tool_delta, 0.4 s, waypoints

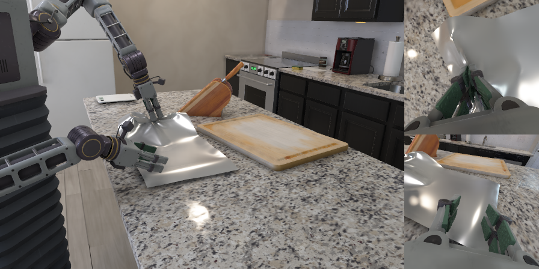R -140 406 930, 66 45 61, 60 18 -78, 57. L -184 380 1316, 31 94 13, 41 -1 -91, 2. Camera 476, 0 33 94, 100 -1 0

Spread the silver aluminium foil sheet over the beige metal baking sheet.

R500500500 L484472544500500500538
